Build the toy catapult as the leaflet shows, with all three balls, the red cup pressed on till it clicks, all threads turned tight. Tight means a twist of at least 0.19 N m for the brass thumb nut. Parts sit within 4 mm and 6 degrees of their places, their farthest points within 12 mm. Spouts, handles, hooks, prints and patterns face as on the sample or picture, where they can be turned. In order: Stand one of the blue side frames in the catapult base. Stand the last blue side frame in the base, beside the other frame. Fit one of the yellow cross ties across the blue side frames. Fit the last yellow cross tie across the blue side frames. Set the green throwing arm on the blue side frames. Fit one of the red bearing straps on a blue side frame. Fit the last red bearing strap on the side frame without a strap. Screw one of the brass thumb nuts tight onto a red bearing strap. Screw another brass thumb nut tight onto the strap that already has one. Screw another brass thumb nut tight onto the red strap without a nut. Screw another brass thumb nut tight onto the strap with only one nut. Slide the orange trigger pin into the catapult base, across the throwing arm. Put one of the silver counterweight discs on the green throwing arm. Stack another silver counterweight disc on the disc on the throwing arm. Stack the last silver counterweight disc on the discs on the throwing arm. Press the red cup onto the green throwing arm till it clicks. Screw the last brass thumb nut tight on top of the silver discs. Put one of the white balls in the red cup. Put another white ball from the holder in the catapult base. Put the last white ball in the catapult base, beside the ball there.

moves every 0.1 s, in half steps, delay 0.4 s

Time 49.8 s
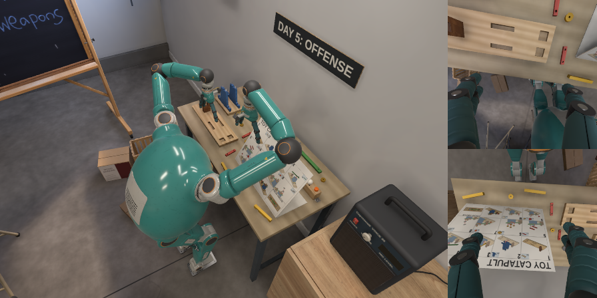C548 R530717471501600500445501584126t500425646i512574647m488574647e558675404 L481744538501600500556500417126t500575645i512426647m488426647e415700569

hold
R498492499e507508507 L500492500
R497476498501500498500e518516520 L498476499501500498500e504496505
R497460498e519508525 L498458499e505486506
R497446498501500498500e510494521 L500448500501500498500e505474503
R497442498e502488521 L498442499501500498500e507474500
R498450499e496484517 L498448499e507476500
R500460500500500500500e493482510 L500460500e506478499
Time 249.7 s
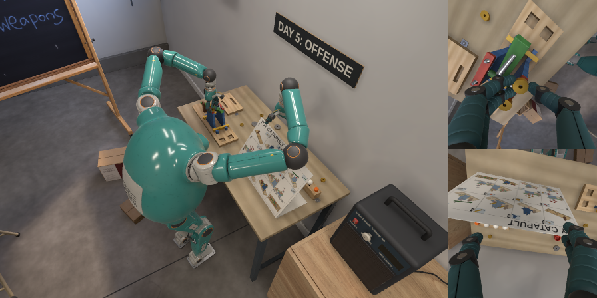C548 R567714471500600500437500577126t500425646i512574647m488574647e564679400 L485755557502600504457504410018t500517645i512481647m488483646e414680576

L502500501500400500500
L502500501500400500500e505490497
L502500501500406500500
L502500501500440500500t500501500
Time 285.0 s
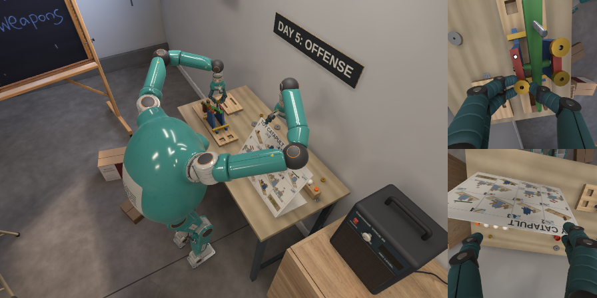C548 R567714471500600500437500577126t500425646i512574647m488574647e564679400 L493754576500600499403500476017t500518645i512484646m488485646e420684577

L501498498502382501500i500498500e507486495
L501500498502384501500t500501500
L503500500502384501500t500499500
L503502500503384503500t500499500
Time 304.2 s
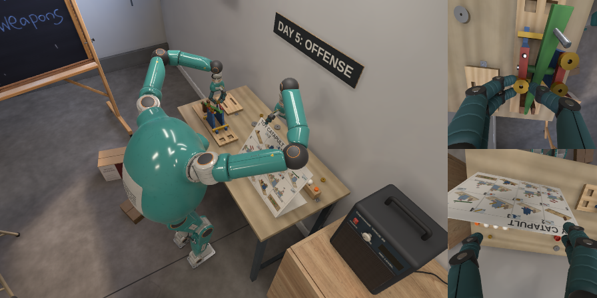C548 R567714471500600500437500577126t500425646i512574647m488574647e564679401 L493754576502600501410502457017t500518645i512482646m488484646e418684577

L500500500500494500500t500496499i500504499m500502499
L501500498500484500500t500498500i500501500m500501500
L501500498500446500500t500501500i500499500m500499500
L501500498502406501500t500502500i500498500m500498500
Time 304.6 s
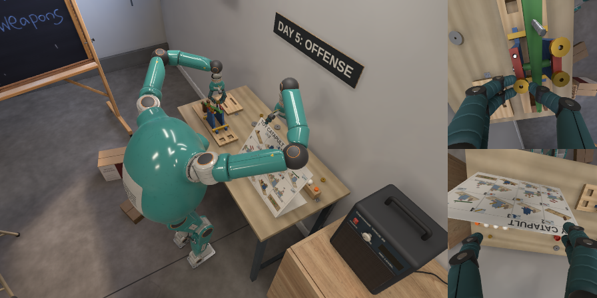C548 R567714471500600500437500577126t500425646i512574647m488574647e564679400 L493754576502600500403502476017t500518645i512483646m488484646e418684577

L501500498502388501500i500498500m500498500e508490497
L501500498502384501500
L503500497502384501500
L503500500500384503500e512486495
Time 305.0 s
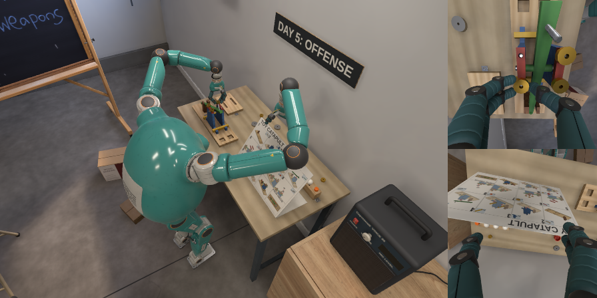C548 R567714471500600500437500577126t500425646i512574647m488574647e564679400 L493754576502600501414502450020t500519645i512482647m488483646e418684577

L503500500502384501500t500501500i500499500m500499500
L504498501503384503500
L502500501502382501500
L502500501502382501500m500499500e510488495
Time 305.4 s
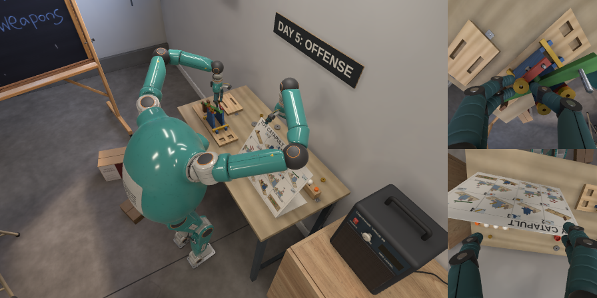C548 R567714471500600500437500577126t500425646i512574647m488574647e564679400 L493754575500600502482502402023t500520645i512480647m488481646e420682576

L502500501502382501500
L503500503503384503500t500501500
L502500504503382503500
L499500504502382501500e504490495
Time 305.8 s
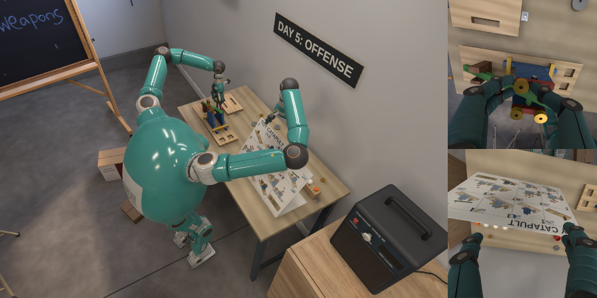C548 R567714471500600500437500577126t500425646i512574647m488574647e564679400 L494754575497600501564503423024t500521645i512479647m488480646e422680575

L499500502502384501500
L499500502502386501500
L499502502502382501500
L497500503502382501500e498486496
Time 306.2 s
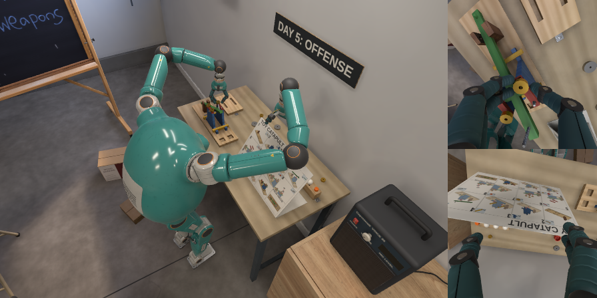C548 R567714471500600500437500577126t500425646i512574647m488574647e564679400 L494754576496600499600504500025t500522645i512479647m488480646e424678574

L499500502502384501500
L497500500502384501500
L497496500503382503500
L497500500500382503500e499480492
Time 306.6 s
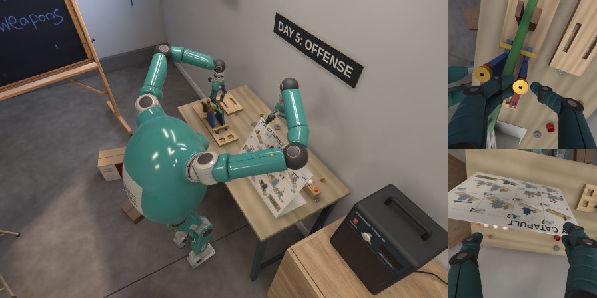C548 R567714471500600500437500577126t500425646i512574647m488574647e564678400 L494754576497600497564504577025t500522645i512479647m488480646e424676574

L498500499502384501500
L498500499503384503500
L497502497500382503500
L498500499502392501500
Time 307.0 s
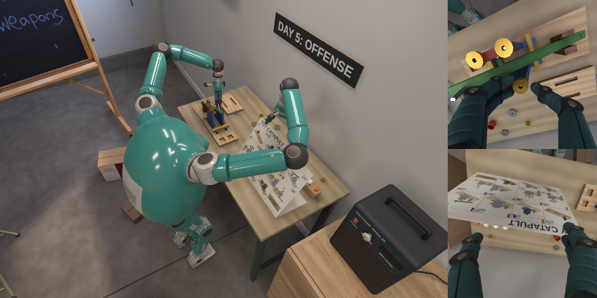C548 R567714471500600500437500577126t500425646i512574647m488574647e564679400 L493754576500600496482504598025t500522645i512479647m488479646e423673573

L497500500502432501500
L500500500500476500500
L500500500500496500500
L500500500
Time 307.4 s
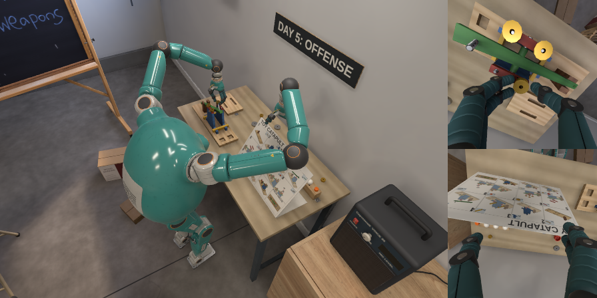C548 R567714471500600500437500577126t500425646i512574647m488574647e564679400 L493754576501600497414503551025t500522645i512479647m488479646e423669571

hold
L500500500500502500500t500496500i500504500m500503500
L500500500500508500500i500505500m500504500
L499500502500524500500t500496500
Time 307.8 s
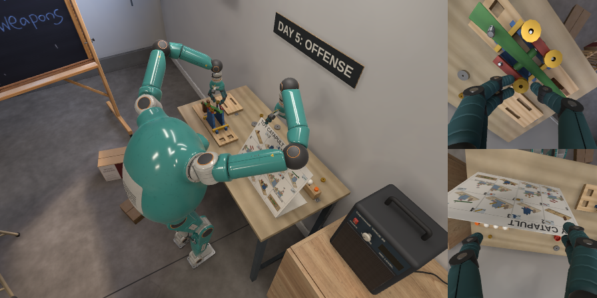C548 R567714471500600500437500577126t500425646i512574647m488574647e564679400 L493754576502600498405502532025t500522645i512479647m488479646e423668570

L499502502498560499500t500499499i500501499m500500499e500506503
L500502503498596499500t500496498i500504498m500502499
L503500503498612499500t500492497i500508497m500505498
L503500503498616499500t500491497i500509497m500506498
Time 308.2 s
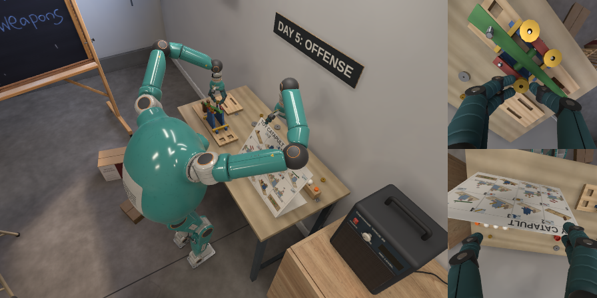C548 R567714471500600500437500577126t500425646i512574647m488574647e564679400 L493754576502600498407502537020t500519645i512481647m488482646e423668570

L502500501497618497500m500506498
L502500501498618499500t500495499i500507498m500504499e505512504
L503500500498618499500
L503500500498614499500
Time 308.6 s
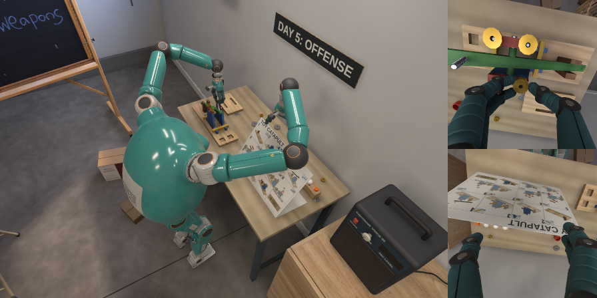C548 R567714471500600500437500577126t500425646i512574647m488574647e564679400 L493754576500600497453503588018t500517644i512482646m488483645e423671572

L501502498498604499500t500494498i500508498m500505499
L501502498498594499500e503508503
L501502498498590499500
L501500498498588499500
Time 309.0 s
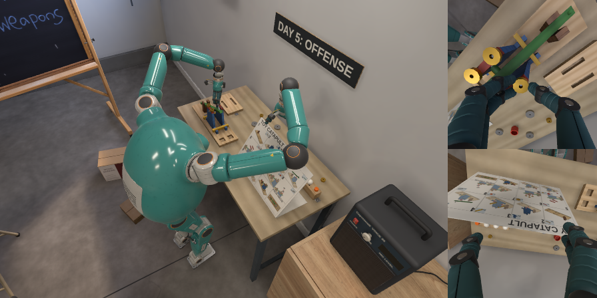C548 R567714471500600500437500577126t500425646i512574647m488574647e564678400 L493754576498600496538504592017t500517645i512482646m488483645e424674573

L500500500498586499500t500492497i500509497m500506498
L500500500498586499500t500493498i500508498m500505499e499504502
L498502499498588499500t500494498i500507498
L500502497498586499500t500493497i500508497m500505498
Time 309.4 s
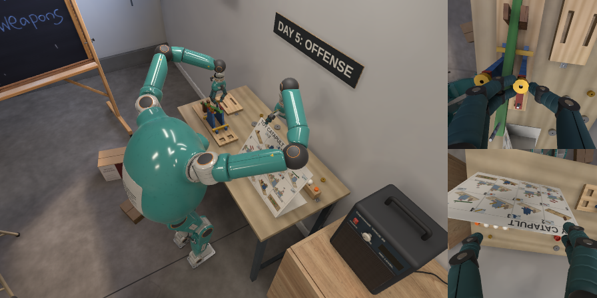C548 R567714471500600500437500577126t500425646i512574647m488574647e564678400 L494754576496600498589504546017t500517645i512482647m488484646e424677574

L498502499498586499500t500494498i500507498
L499500502498586499500t500492497e496502502
L498500499498586499500t500493498i500506498m500503499
L498500499498586499500t500492497i500507498m500504499
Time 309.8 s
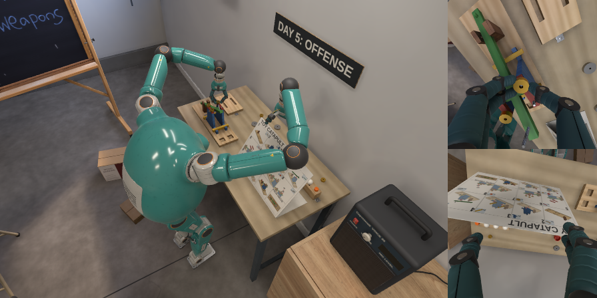C548 R567714471500600500437500577126t500425646i512574647m488574647e564678400 L494754576496600500598504483017t500517645i512483647m488484646e424678574

L497500500498588499500t500493498i500506498m500503499
L498500499498588499500m500504499e493504502
L498500499498586499500
L498500499498586499500
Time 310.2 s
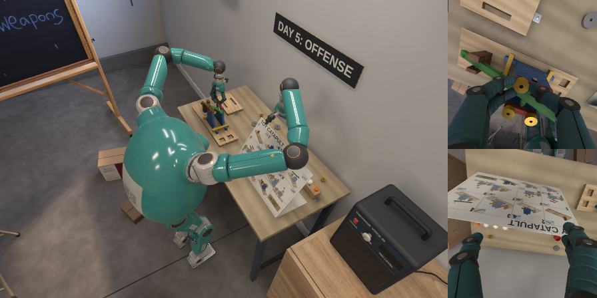C548 R567714471500600500437500577126t500425646i512574647m488574647e564679401 L494755575497600501569503427017t500518645i512483646m488484646e423679575

L497500500498588499500
L499500502498586499500e494500500
L500500500498586499500
L500500500498586499500
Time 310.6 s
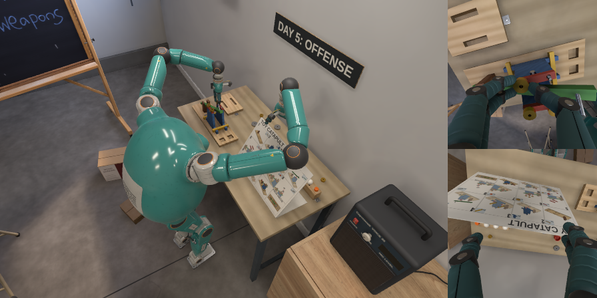C548 R567714471500600500437500577126t500425646i512574647m488574647e564679400 L493755575499600502510502401017t500517645i512482647m488484646e421681575

L497500500498586499500
L497500500498588499500
L499500502498586499500
L500500503498580499500e497500500
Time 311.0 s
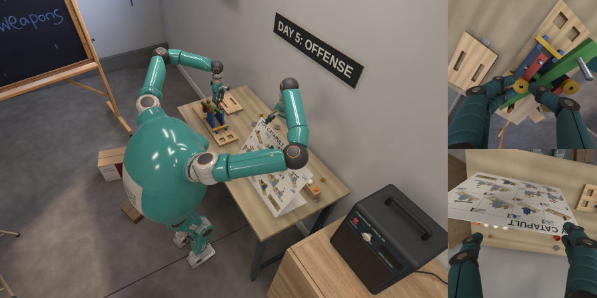C548 R567714471500600500437500577126t500425646i512574647m488574647e564678400 L493754576501600502448502415017t500517645i512482647m488484646e420682576

L502500501500550500500
L500500500500520500500
L500500500500504500500t500493497i500507498
Lt500491496i500508497m500505498
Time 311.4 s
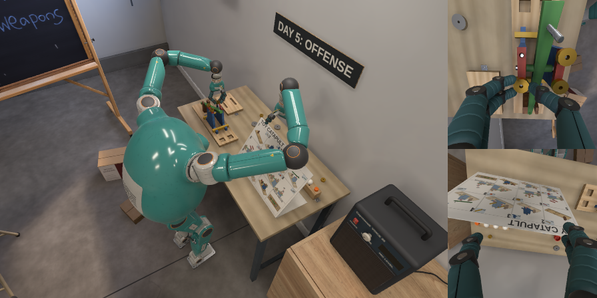C548 R567714471500600500437500577126t500425646i512574647m488574647e564679400 L493755576502600500407502463017t500518645i512482647m488484646e418684577

Lt500493497i500507498m500504498
L500500500500496500500t500498499i500502499m500501499
L500500500500488500500t500501500i500499500m500499500
L498500499500458500500t500502500i500498500m500498500
L500500497502428501500t500503500i500497500m500497500
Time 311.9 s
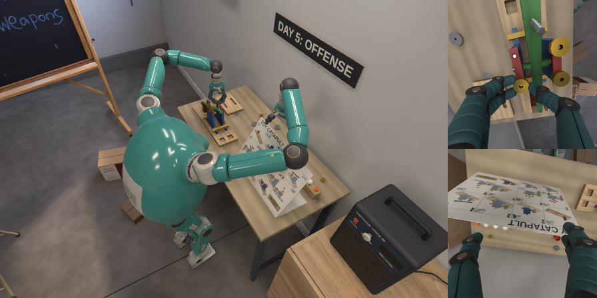C548 R567714471500600500437500577126t500425646i512574647m488574647e564679400 L493755576502600500403502477017t500517645i512482647m488484646e418684577

L501500498502414501500
L501500498502410501500
L501500498502408501500m500499501e508490497
L501500498502416501500m500499501
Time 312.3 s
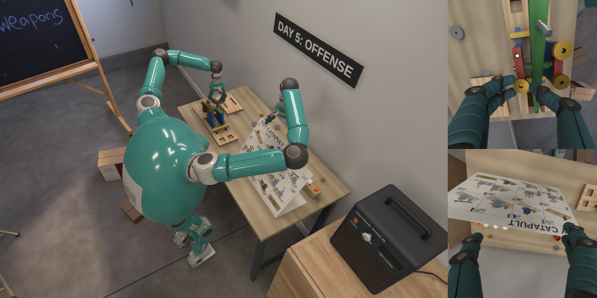C548 R567714471500600500437500577126t500425646i512574647m488574647e564679400 L493755576502600500407502463020t500519645i512481647m488483646e418684577

L503498500500446500500m500499501
L500500500t500501500
hold
hold
